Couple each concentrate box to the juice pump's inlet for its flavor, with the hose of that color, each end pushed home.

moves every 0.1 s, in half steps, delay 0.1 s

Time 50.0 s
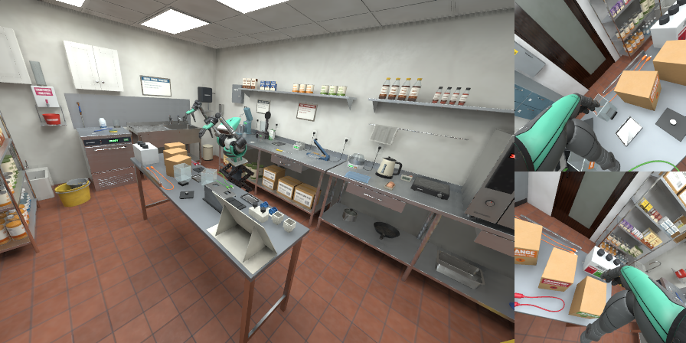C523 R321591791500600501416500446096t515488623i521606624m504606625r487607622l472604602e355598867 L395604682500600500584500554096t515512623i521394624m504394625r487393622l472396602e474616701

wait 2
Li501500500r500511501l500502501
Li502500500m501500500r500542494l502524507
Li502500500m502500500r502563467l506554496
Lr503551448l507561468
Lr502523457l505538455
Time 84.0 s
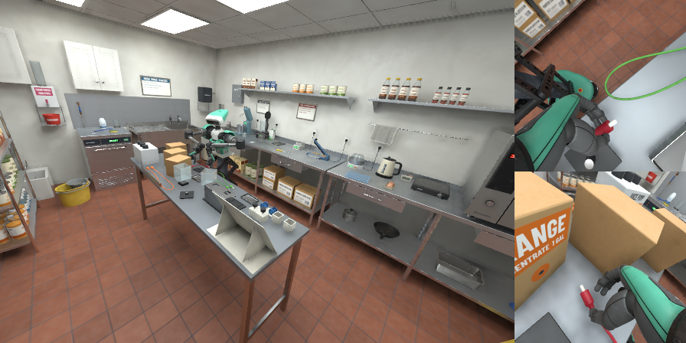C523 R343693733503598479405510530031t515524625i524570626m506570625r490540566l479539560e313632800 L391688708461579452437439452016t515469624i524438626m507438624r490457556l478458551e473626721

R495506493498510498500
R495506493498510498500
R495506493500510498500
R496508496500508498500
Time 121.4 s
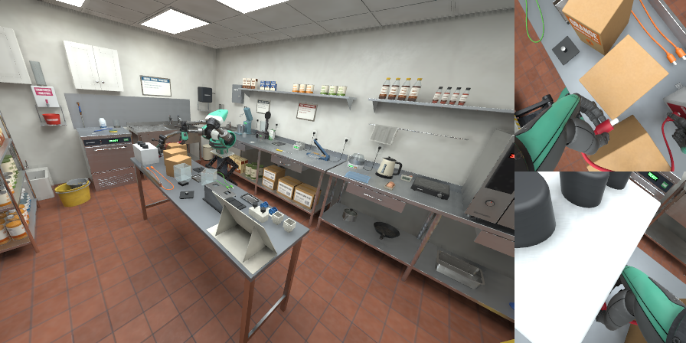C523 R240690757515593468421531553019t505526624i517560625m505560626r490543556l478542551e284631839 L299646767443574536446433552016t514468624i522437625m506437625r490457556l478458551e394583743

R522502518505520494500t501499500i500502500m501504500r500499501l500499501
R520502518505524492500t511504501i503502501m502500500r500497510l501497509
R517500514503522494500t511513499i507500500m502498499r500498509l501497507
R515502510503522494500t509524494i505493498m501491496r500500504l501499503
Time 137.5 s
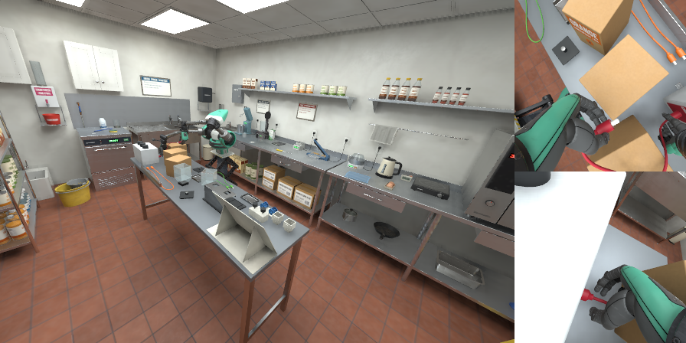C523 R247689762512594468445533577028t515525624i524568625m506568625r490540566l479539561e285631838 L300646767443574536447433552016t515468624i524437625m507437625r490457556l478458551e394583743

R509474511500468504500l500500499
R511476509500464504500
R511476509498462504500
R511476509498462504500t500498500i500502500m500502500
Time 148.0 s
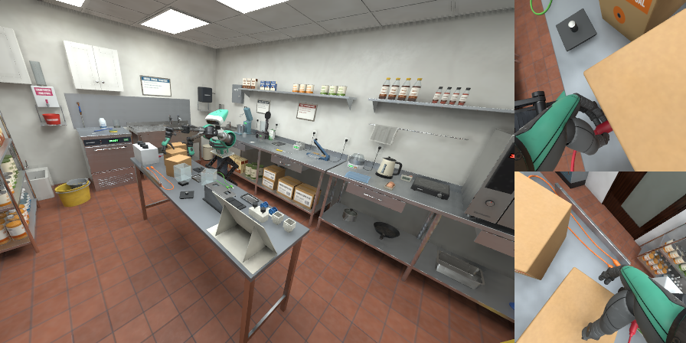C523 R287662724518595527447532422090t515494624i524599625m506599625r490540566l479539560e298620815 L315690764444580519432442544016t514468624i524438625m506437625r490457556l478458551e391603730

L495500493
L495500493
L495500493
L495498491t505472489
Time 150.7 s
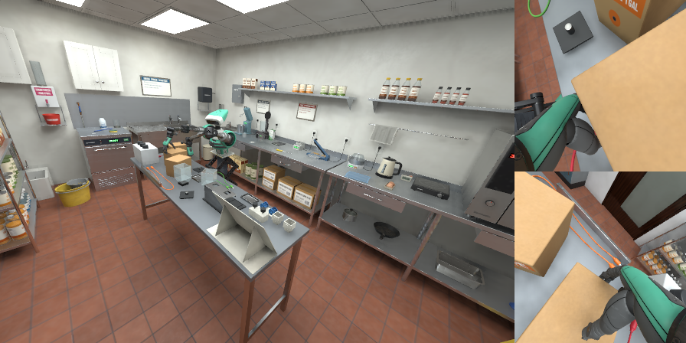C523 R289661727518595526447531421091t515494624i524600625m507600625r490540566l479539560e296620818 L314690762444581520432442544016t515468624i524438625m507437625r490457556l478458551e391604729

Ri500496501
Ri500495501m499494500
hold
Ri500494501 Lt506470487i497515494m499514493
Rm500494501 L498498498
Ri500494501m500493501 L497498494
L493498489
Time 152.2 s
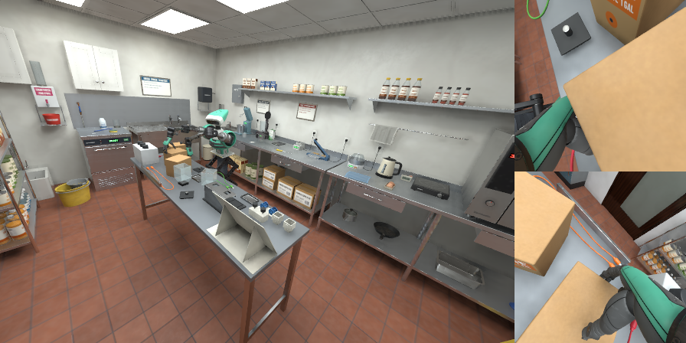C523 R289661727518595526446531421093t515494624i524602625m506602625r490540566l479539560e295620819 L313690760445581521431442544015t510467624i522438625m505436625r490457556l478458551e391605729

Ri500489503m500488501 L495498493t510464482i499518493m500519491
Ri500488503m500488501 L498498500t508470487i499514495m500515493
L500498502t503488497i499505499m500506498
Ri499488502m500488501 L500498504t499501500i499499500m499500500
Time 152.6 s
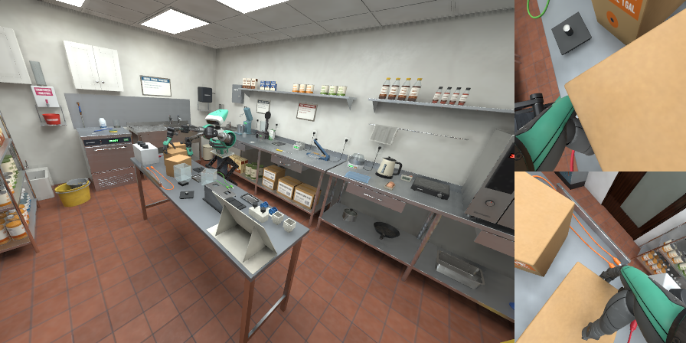C523 R289661727518595526447531421091t515494624i524600626m506600625r490540566l479539560e295620819 L313690760445581520431442543016t510467624i523438625m505436625r490457556l478458551e391605729

Lt499501500i499499500m500499500
R505500507 L501498506t499502500i500498500m500498500
L508498515502496500500t500502500i500498500m500498500
L515498526506492499500t500499500i500500499m500501500
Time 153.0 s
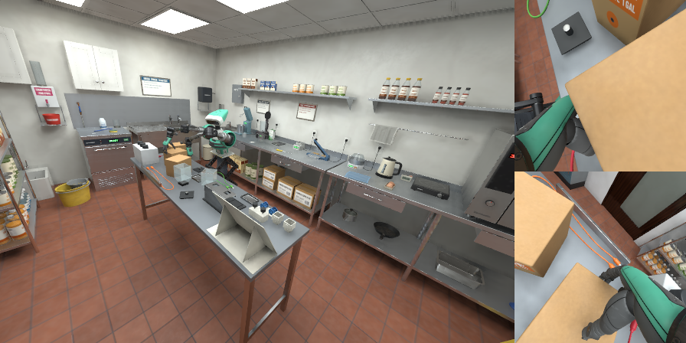C523 R288661727518595526446531421089t515494624i524598626m506598626r490540566l479539560e295620819 L313690761444581520431442543021t509470624i522435625m505433625r490457556l478458551e391605729

Ri499491501 L521500532508490497500i500501500
Rm499491500 L521502532511488495500t500499500m500503500
L517502528510488497500i500502500
L514502522508490497500t502502500r500502502l500501502
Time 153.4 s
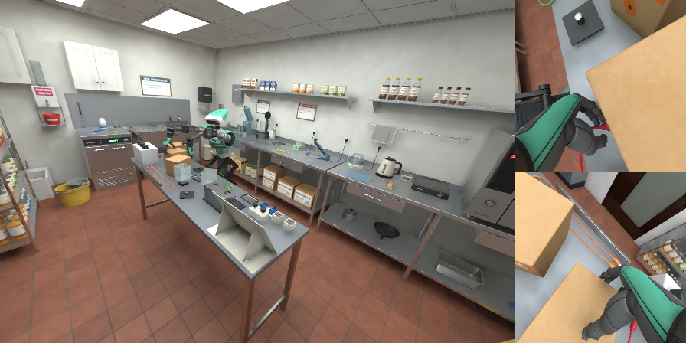C523 R289661727518595526447531421090t515494624i524598626m506599626r490540566l479539560e295620819 L316691766445581521427441534019t509469624i522435625m505435625r490457556l478458551e391605729

Ri500491501 L508500515t503502500i501501500m501500500r500501504l500501503
L505500509t504501500i501500500r500502507l501502506
Ri500492501m500491500 L504498504500500500500t503500500l500501503
Lt503498500i501501500m501502500r500501506l501502506
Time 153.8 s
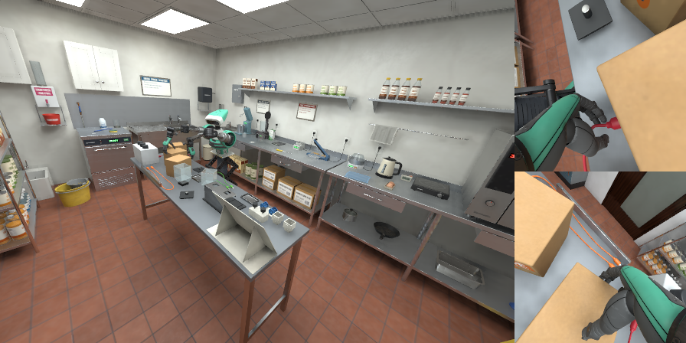C523 R288661727518595526447531421090t515494624i524599625m506599625r490540566l479539560e295620819 L318691768445581521425441530020t513471624i523436625m506436625r490459561l478460555e391606729

Lt502495500i501504500m500505500
Lm500505500
Rm499491500 Lt500496500i500504500m500506499
Ri499492502 Lt500497500i500504500m500505499
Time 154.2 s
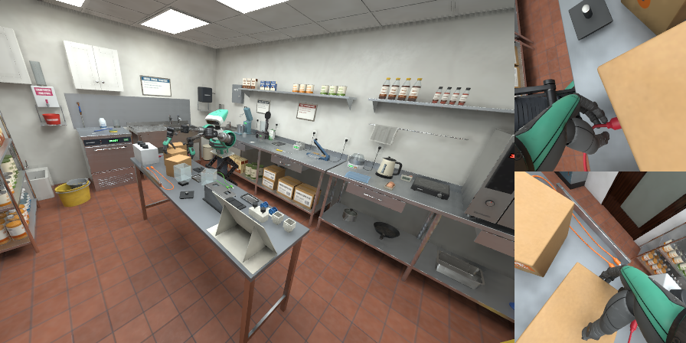C523 R289661727518595526447531421090t515494624i524599625m506599625r490540566l479539560e295620819 L318691768445581521425441530011t515466624i524440625m506441625r490459566l479462560e391606728

Lt500497500i500504500m500505500
Rm500492500 Lt500497500i500504500m500504500
Lt500496500i500505500m500505500
Lt500496500i499500500m500505500
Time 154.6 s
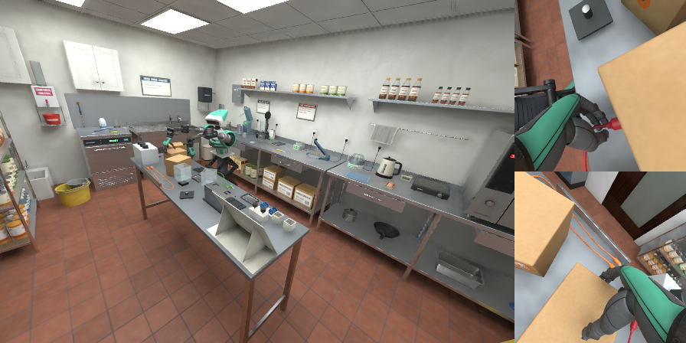C523 R289661727518595526447531421090t515494624i524599625m506599625r490540566l479539560e295620819 L318691768445581521425441530003t515463624i524444625m506446625r490459566l479462560e391606728

Lt500496500m500505500
Lt500496500m500506500
Rm500491501 Lt500495500
L500498502t500494500m500503499
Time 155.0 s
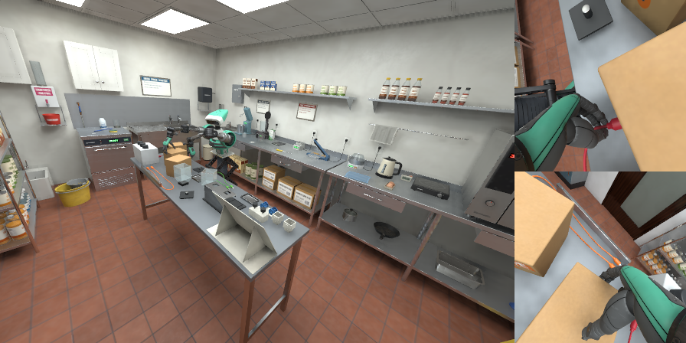C523 R289661727518595526447531421090t515494624i524599625m506599625r490540566l479539560e295620819 L318691768445581521425441530000t515460625i523444625m507449627r490459566l479462560e391606728

L498496502t500495500m499504498
R507500509 L496496500t501484494i499507498m498511494r500500499l500499499
R509500511 L494496495t503471485i497515494m497518489r500500497l501500497
R509500513 L493496493t506462477i496520491m497523486l501500497
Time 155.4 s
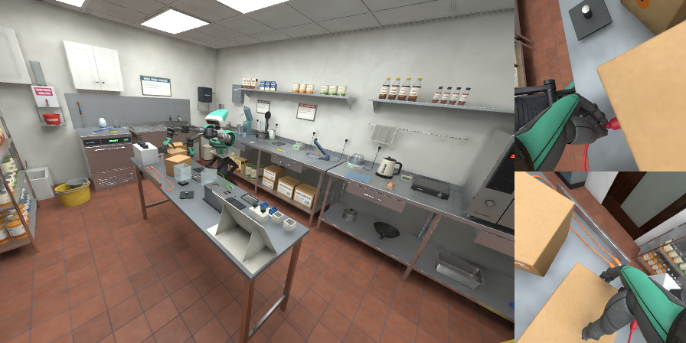C523 R289661727518595526446531421091t515494624i524600625m506600625r490540566l479539560e295620819 L318691768445581521425441530000t514457625i523444625m506450626r490459565l479461559e391606728

R511500513 L491496491r500500497l501500497
R510502515i500489502 L489496489r500500497l501500497
R510502515i500487502m499487500 L488496485
R511502513i499485503m499484501 L484496480r500500497l500500498
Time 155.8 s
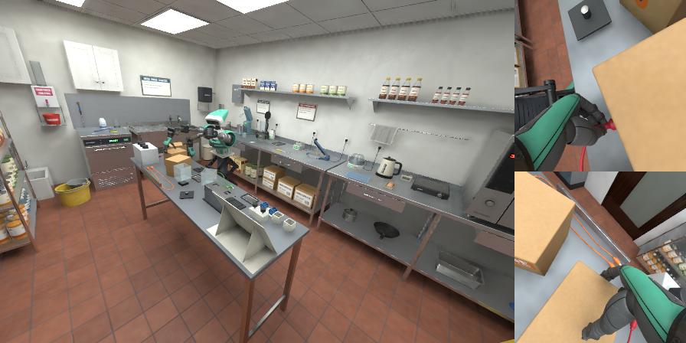C523 R289661728517595525446531421096t515494624i524605624m507605625r490540566l479539560e294620820 L317691768445581522425441530000t515455624i522444625m506452626r490460561l480461555e391606728

Ri499483503m499482501 L484496478l500500498
R509502511i499481503m499480501 L486496482r500499497
Ri499480503m499479501 L486494478l500499498
R509502511i499478503m499478501 L484496478
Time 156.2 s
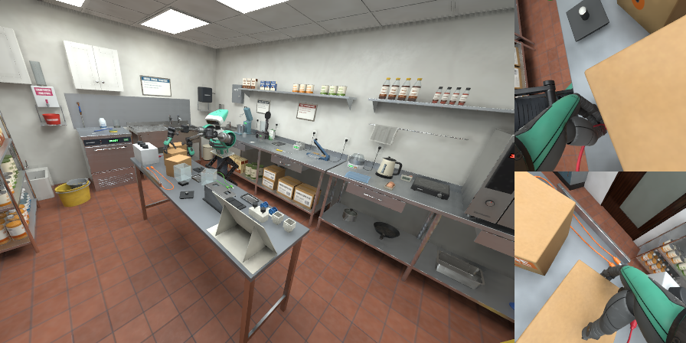C523 R290661728517595525446530421096t515494624i524606623m507606624r490540566l479539560e294620821 L316691767446581523425441530000t515455624i522444625m506452626r490459558l479461553e391607728

Ri498477504m499477501 L484496478r499499498
Ri498476504m499476501 Ll500499499
Ri498475504m499474500 Lr499499499
Ri498473504m499473500 Lr500498499l500499500
R509502511i498473504m499472500 Ll500499500
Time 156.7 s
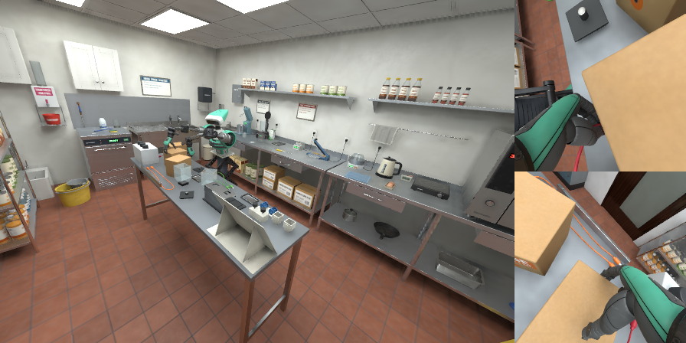C523 R289661728517595525446530421096t515494624i524605624m507605624r490540566l479539560e294620821 L316691766446581523425441530000t514454623i522443626m506452626r490458556l478459551e390607728

R502502502i498472503m499472500 L493496487
R495502489i498471503m499472499 L498498496t506467480
R490502483m499473499 L504498502i497520491
R488500481m499479498 L509498509
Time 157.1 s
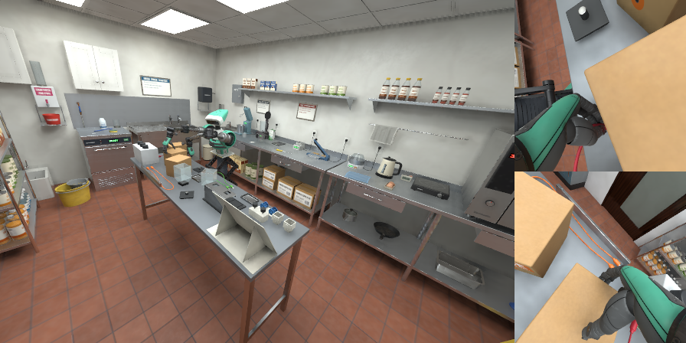C523 R288662726518595525447531421084t515494624i523593626m506593626r490540566l479539560e295620818 L316691767445581522425441530000t515453623i523444625m506452626r490457556l478458551e391607728

R491496487i499485500m500486498 L507498507
R498492498i500493500m500494499 Lt504467480i491517492
R502486502i500499500m500501500 L504496502t502477487i491512494m498511491r500501502l500500501
R502484504i500504500m500505500 Lt499500497i493499498m500494498r500501503l501503503
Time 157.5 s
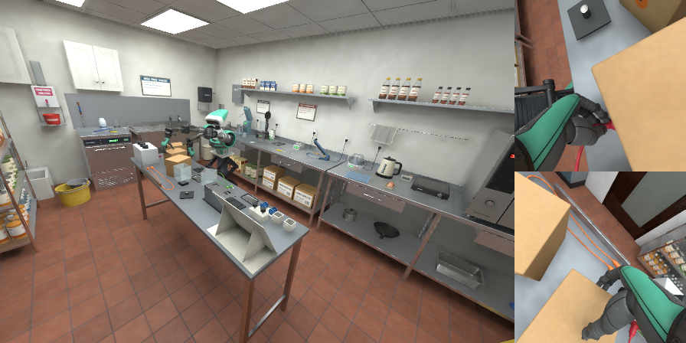C523 R286662723519595527447532422073t515494624i523582627m506582625r490540566l479539560e299620814 L317691768445581521425441530000t517453623i530446625m507453626r490457556l478458551e391607728

R502482502i500506500m500507501 Lt498518501i496490500m500482500r500502508l501502507
R502482502i500508500m500511501 Lt499522502i500488500m500480501r500501505l500501504
R502482498i501511499m500512500 Lt498523502i500488501m500484502l500500503
R502484498i501510498m501510499 Lt500509501i499495501r500500502l500500502
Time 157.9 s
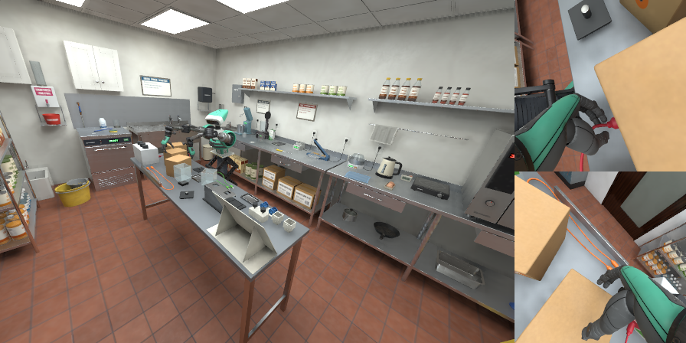C523 R286658724518595526447532422082t515494624i523590627m506591626r490540566l479539560e299618814 L317691768445581521425441530020t515470624i524435625m506435625r490459562l478461557e391607728

R500484500i501507498 L508488497t500501500m500499500
R500484502i500504499 L517474496i500501500r500500502e519478496
R500482500 L520464504494508495500l501500501
R502482500 L516464518489518491500r500501501
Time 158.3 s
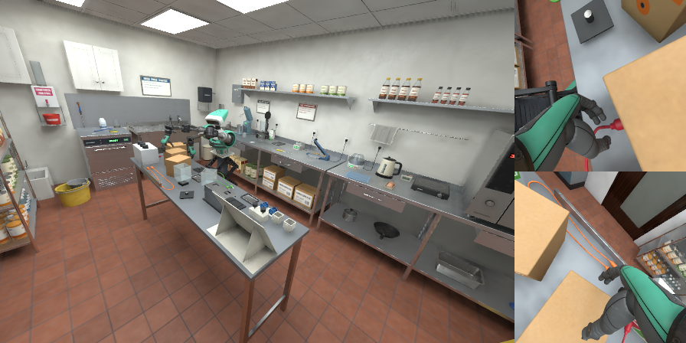C523 R286655723518595527447532422090t515494624i524599625m507599625r490540566l479539560e300617813 L319687767445581521425441530027t515475624i523432625m506432625r490459564l478461559e393605728

R502484500 L513466530485526488500r500501501
R500486502 L511466533481528488500
R498488500 L508468535481530490500
R500488500 L507470533483528490500t500502500i500498500m500498500
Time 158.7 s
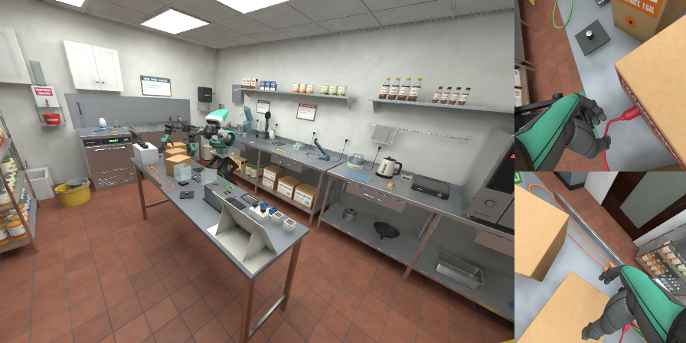C523 R286652723518595526447532422090t515494624i524599625m507599625r490540566l479539560e301616813 L322681773455587520428451550027t515474624i524433625m506432625r490460566l479461559e390599732

R502492500 L507478525487520493500
R500492500 L504484517490514495500
R500496500 L503492508
L500496502498502500500
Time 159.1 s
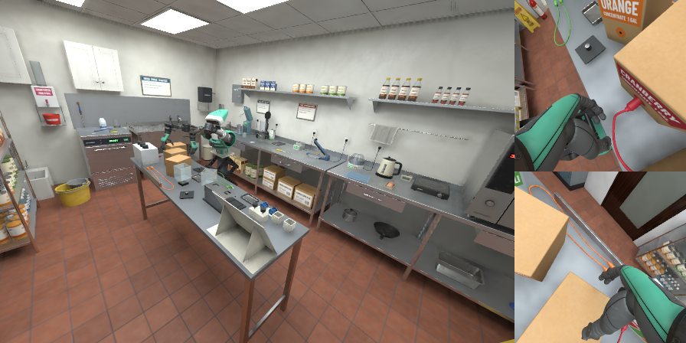C523 R286650723518595527447532422090t515494624i524599625m507599625r490540566l479539560e302615812 L324677778462591518434460563031t515476624i524431625m506430625r490460566l479461559e387596738

hold
hold
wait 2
R499496508498502500500t500505500i500495500m500494501 L507490493500494500500
R496492516496504502500t500511500i500490500m500488501 L514480481500486500500
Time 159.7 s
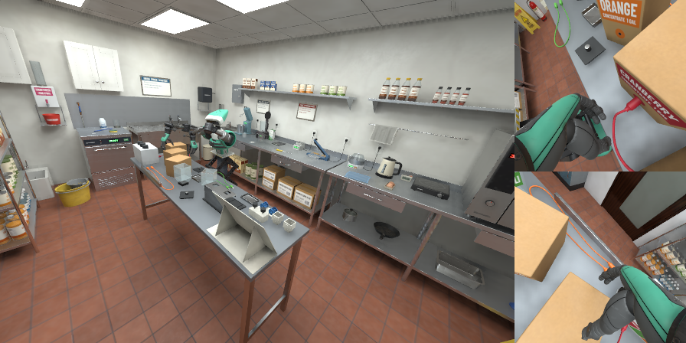C523 R286651723518595526447532422090t515494624i524599625m507599625r490540566l479539560e302615812 L324676778462591518434460563031t515476624i524431625m506430625r490460566l479461559e387595739

R495488528492508503500t500511500i500489500m500488500 L521466468500476502500
R496486536490512503500t500511500i500489500m500488500 L526456459500470502500
R495482548488514503500t500511500i500489500m500488500 L531448453500464502500
R492478555485516505500t500511500i500489500m500488500 L531446451502462500500
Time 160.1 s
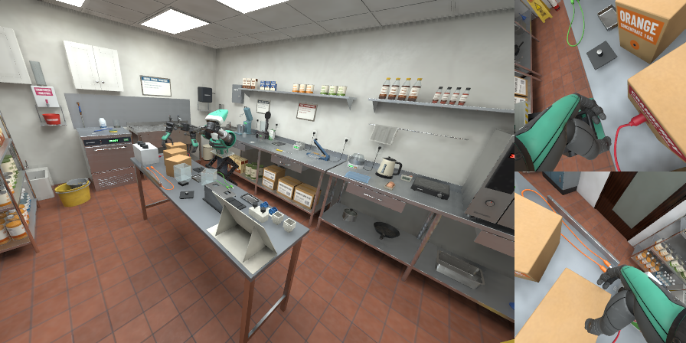C523 R285648729518596519441526424062t515508625i524585626m507584625r490540566l479539560e295614820 L328669770458590511424459551031t515476624i524431625m506430625r490460566l479461559e393592735

R492476559483518504500t500510500i500488500m500488500 L531444449502460500500
R494478562483518504500t500509500i500495500m500494500 L531444449500460500500e550476487
R494478562485518505500t500504500i500494500m500496500 L531446449498460502500e551476489
R494478560487518507500t500503500 L531446449498460502500e549480491
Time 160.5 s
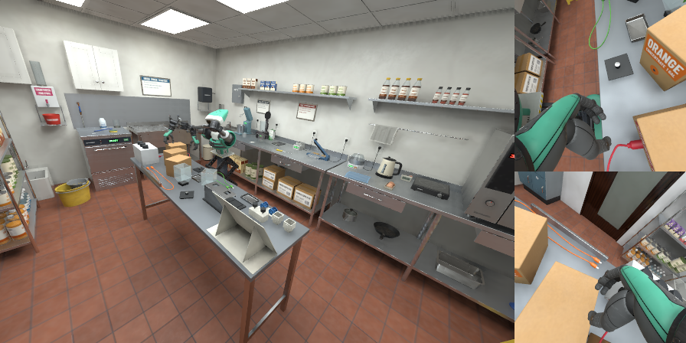C523 R283644741516599505431515429037t515520625i524574626m507571626r490540566l479539560e287614837 L335658759456590500413458527031t515476624i524431625m506430625r490460566l479461559e403588731

R494478558487516507500t500502499m500497499 L533446449500460502500e549484491
R494480556487516507500t501515496i499493498m499492497r500501498l500500498 L531446449500460500500
R495482548489514507500t500503499i500498499m500498499r500501500l500500499 L529448451500462500500
R496486538491512505500t501511498i500494499m500496499r500500499l500501498 L527452457500466500500
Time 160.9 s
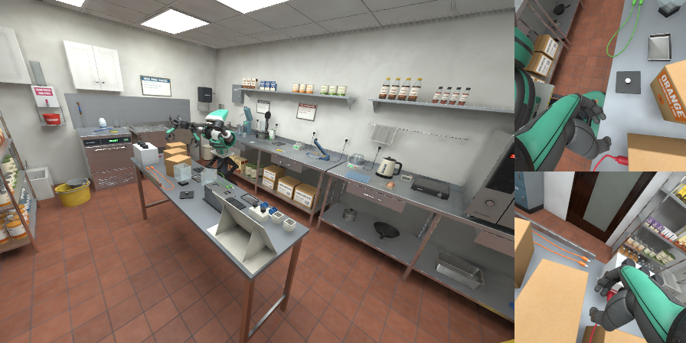C523 R282640752511599494422505437023t516529623i523567625m506565624r490540565l479539559e284614851 L342647749457589487410457502031t515476624i524431625m506430625r490460566l479461559e414584729

R497490528494508503500t499494502i501503501m500505502r500500501l500500501 L520464466500474502500
R498492518496506502500 L513476475498484502500
R499496508 L507488489498492500500
hold
